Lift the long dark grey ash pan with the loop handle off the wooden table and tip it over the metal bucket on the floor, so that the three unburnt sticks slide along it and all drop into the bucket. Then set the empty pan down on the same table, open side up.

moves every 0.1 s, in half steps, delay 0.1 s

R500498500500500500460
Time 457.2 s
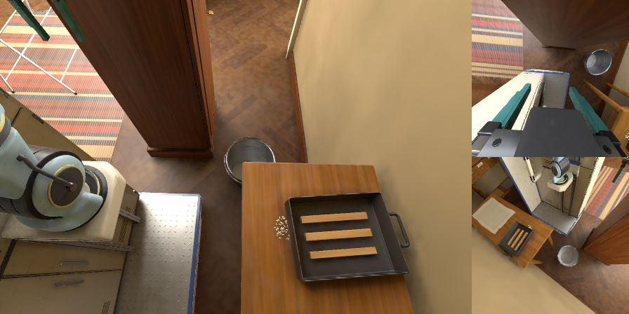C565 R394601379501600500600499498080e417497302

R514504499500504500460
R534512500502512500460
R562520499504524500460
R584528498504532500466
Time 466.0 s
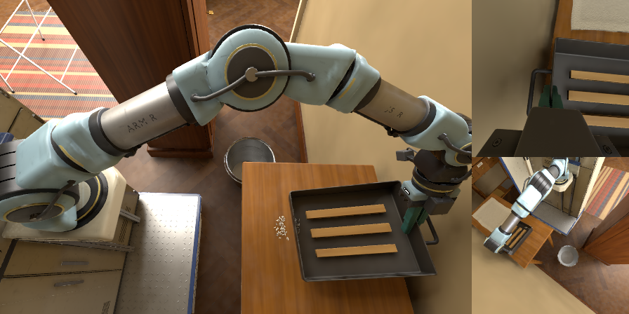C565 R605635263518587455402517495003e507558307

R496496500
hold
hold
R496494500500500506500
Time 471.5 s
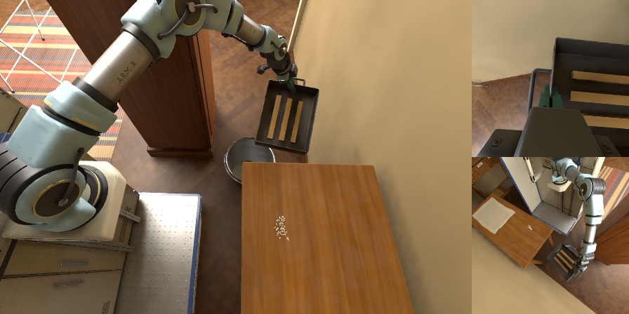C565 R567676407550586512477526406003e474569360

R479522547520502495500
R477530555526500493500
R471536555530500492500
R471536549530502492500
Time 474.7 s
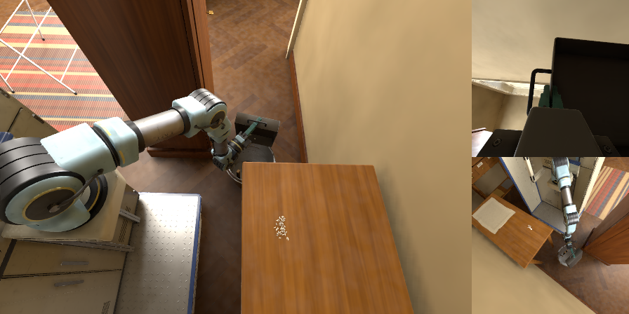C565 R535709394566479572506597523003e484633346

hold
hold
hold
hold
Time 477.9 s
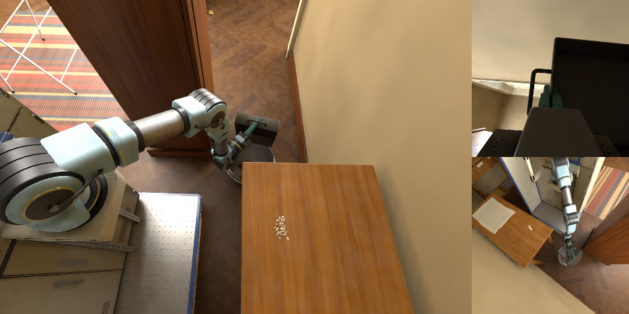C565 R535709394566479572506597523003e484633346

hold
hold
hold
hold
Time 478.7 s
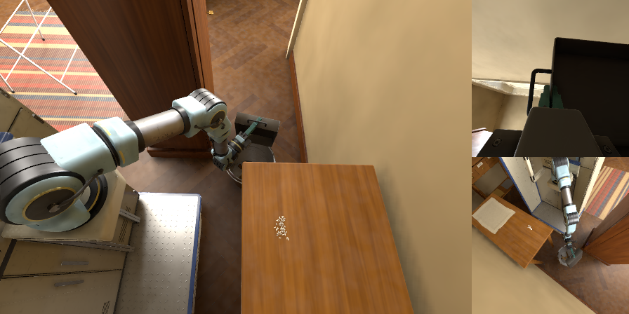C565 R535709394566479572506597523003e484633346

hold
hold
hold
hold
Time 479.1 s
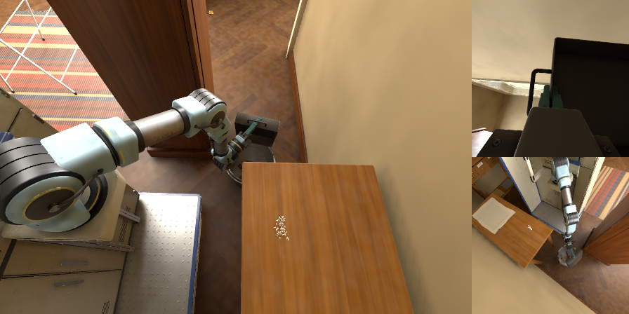C565 R535709394566479572506597523003e484633346

hold
hold
hold
hold
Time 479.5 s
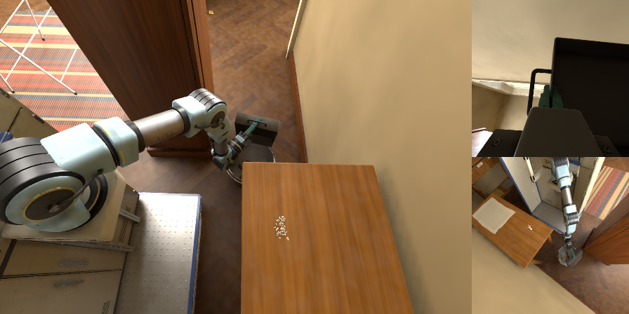C565 R535709394566479572506597523003e484633346

hold
R505480510494500502500
R511458525486500503500e502432532
R518432537478500505500
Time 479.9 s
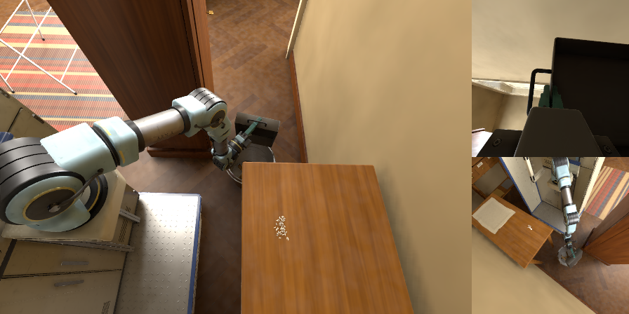C565 R536706396566483573505598519003e484626349

R520420543472500506500
R524410543470500508500
R522410539468500508500
R522410531468500508500
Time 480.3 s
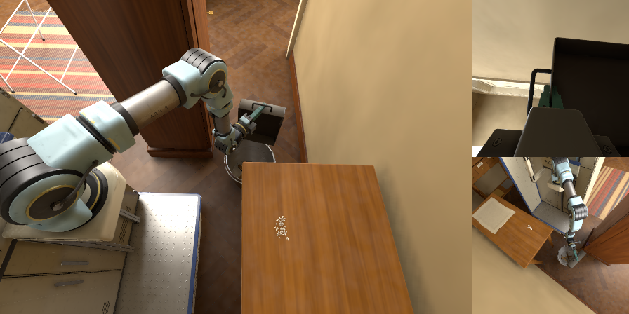C565 R540690404566505575498600495003e483594356

R521412523468500506500e467364510
R521412517466500506500
R519414511466500508500
R522414503468500508500
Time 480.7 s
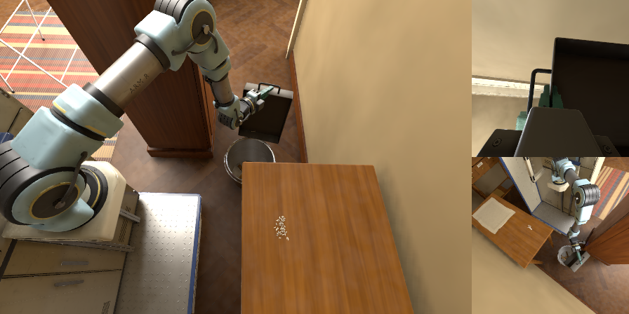C565 R544672409565529570492595468003e476565356

R520416497468500508500
R519418491466500508500
R521418485466498508500
R521418475466498508500
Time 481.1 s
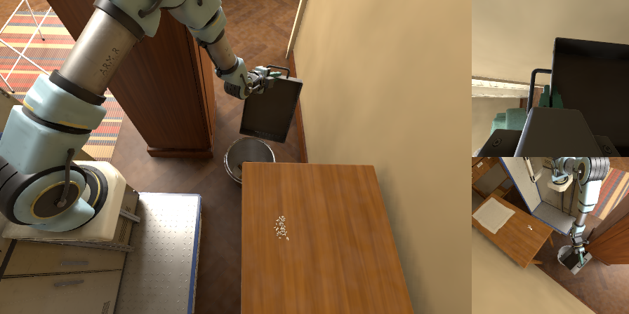C565 R549655408562551560486582445003e469542349

R522422467466500508500
R522424459464500508500
R523426449464498508500
R523428437466498508500
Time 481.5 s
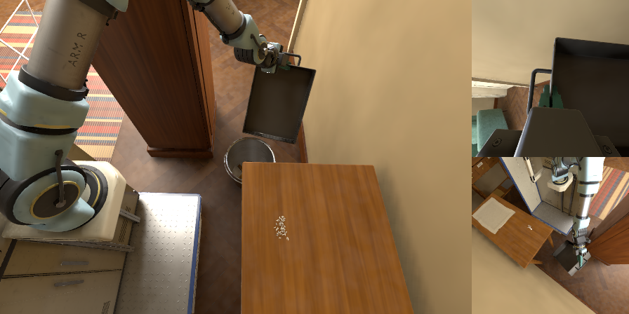C565 R553639400558569543481563425003e465527338

R526432427466498508500
R526438417466498508500
R527446409466498508500
R529454403468498508500
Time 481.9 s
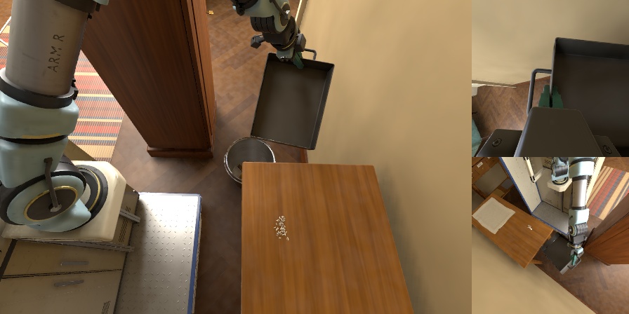C565 R559625384553581525479541411003e467519324

R530464397472498506500e519486451
R530478393474498507500
R530486391476498505500
R530496393478498505500
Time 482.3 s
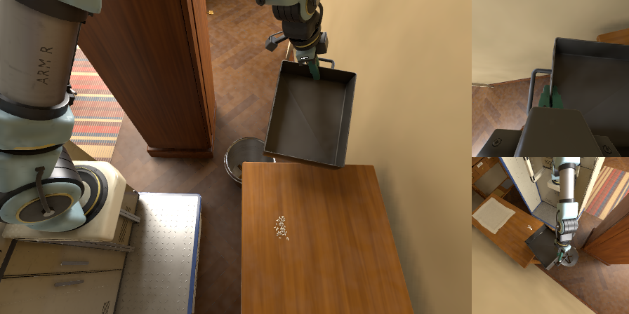C565 R565618361549587508479521405003e470516314

R530506393480500505500
R532516396484500503500
R532524396486500503500
R531534402486500503500
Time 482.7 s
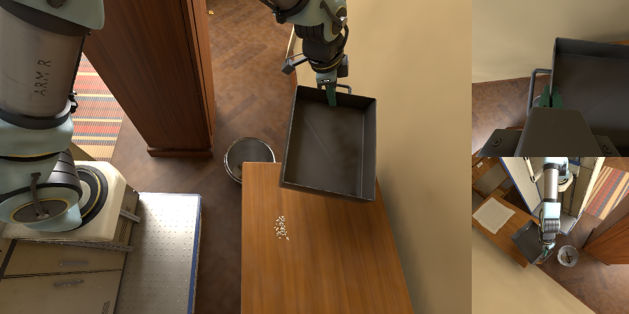C565 R573621339547588499480510403003e475517307

R531542408488500501500
R531550412490500501500
R531558414492502502500
R530564425492502502500
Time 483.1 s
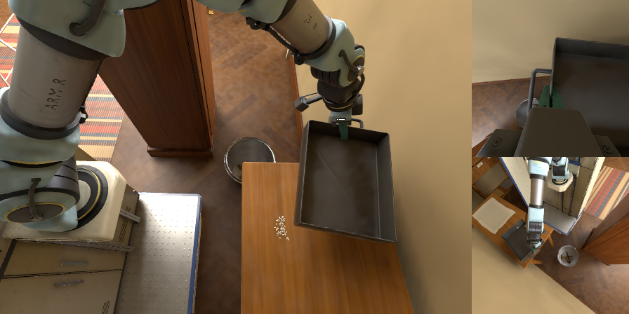C565 R580632319546589494480504402003e483522302

R530570431e551546487
R527572443e551548491
R520568457e542546498
R511560477e533542512
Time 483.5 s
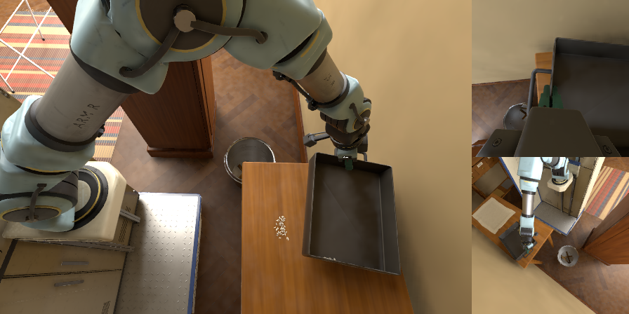C565 R587648306545589493480503402003e494532299

R505546488e523534519
R500530496e513524521
R498520498e507516516
R498508500494498502500e503510512
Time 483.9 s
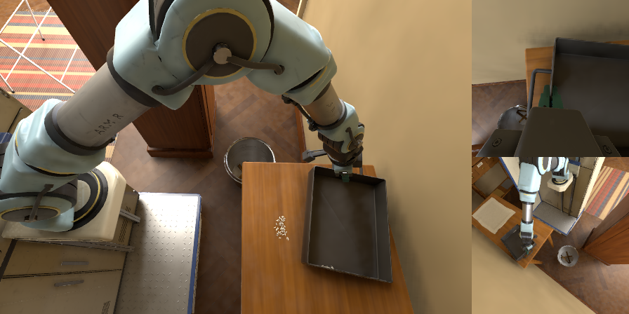C565 R588658304545589492479502402003e497537301

R498500500498498500500e502504502
Re500500498
R498496500
hold
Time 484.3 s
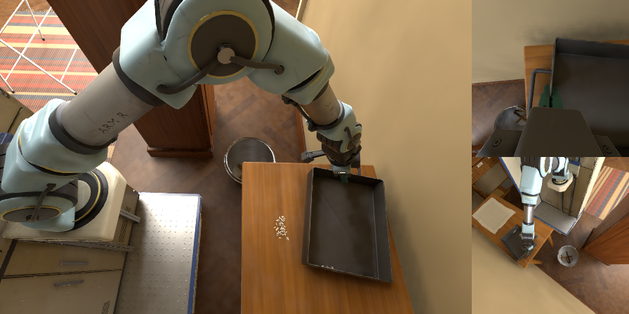C565 R588659304545589491480500402003e497538301

R498500500500500500517
hold
hold
hold
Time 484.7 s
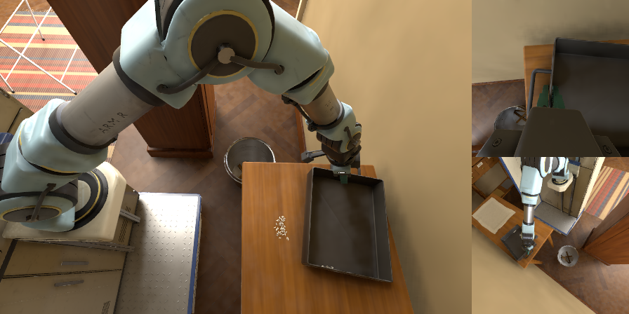C565 R588659304545589491480500402016e497538302

R500494500
R498478500
R498456500
R494430500
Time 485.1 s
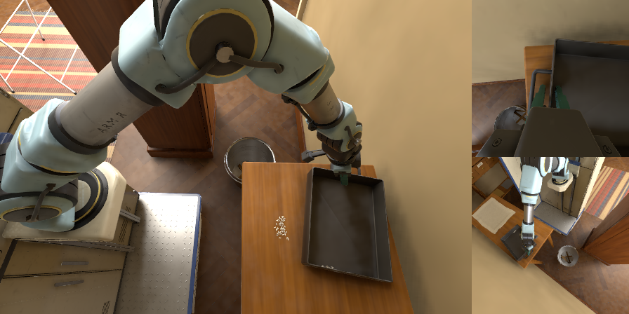C565 R588656304545589491480500402020e496535300

R490410501
R486402503
R484406503500500500520
R484424503
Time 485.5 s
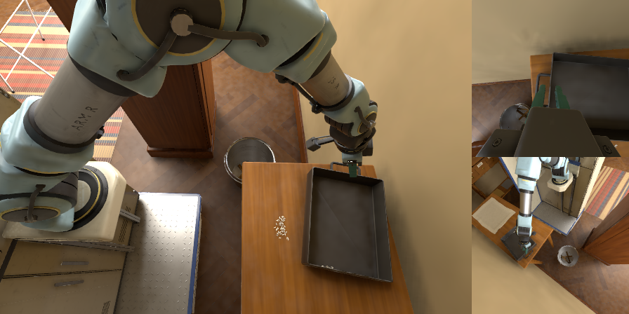C565 R586637304545589491480500402020e487524296

R488444503
R492470502
hold
hold
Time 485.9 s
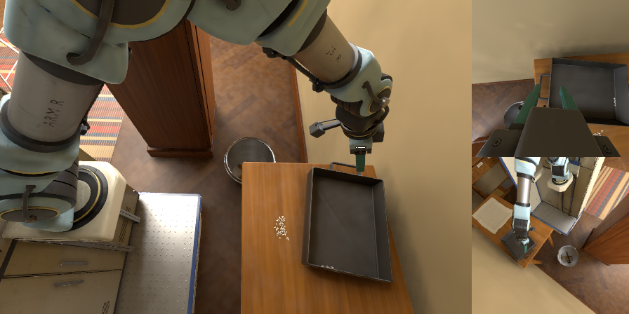C565 R583627305545589491480500402040e483520295

hold
hold
hold
R500498500
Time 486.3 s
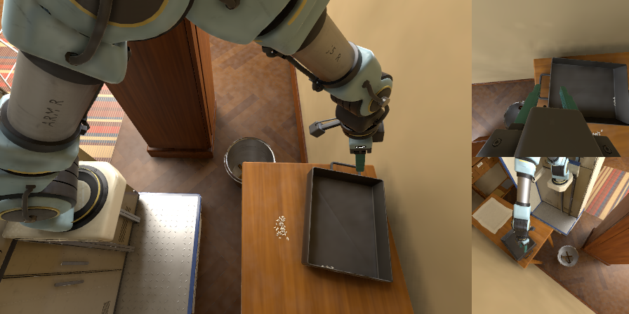C565 R583628305545589491480500402040e483520295

hold
hold
hold
hold
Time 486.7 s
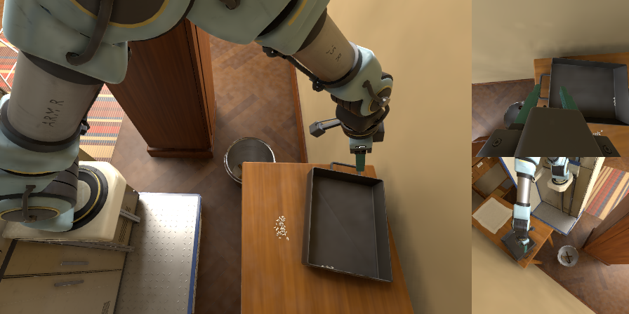C565 R583628305545589491480500402040e483520295

hold
hold
hold
hold
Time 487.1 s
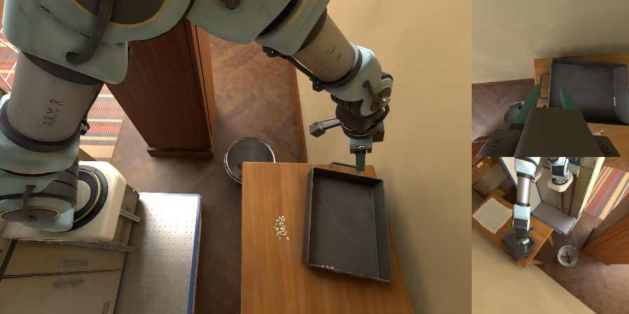C565 R583628305545589491480500402040e483520295

hold
hold
hold
hold
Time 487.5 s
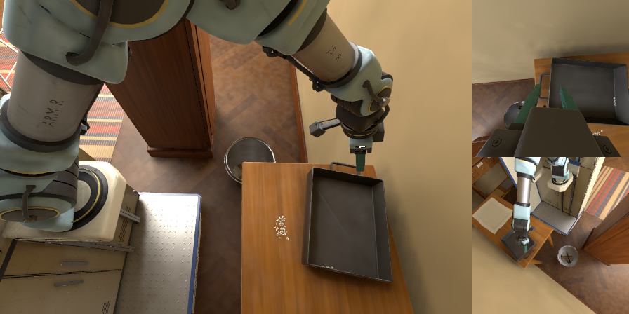C565 R583628305545589491480500402040e483520295

hold
hold
hold
hold
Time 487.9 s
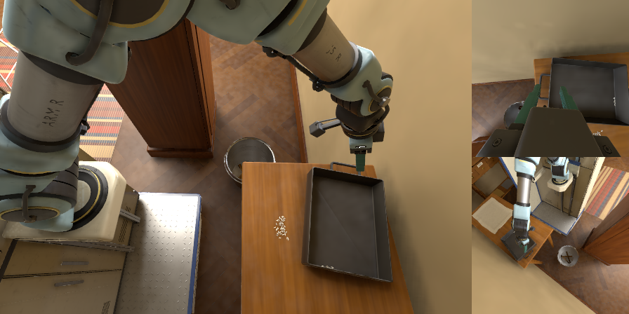C565 R583628305545589491480500402040e483520295

hold
hold
hold
hold
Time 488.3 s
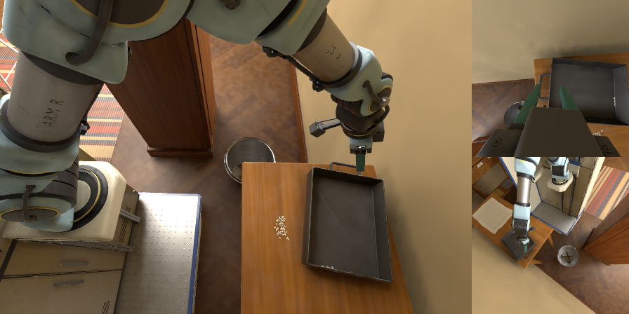C565 R583628305545589491480500402040e483520295

done
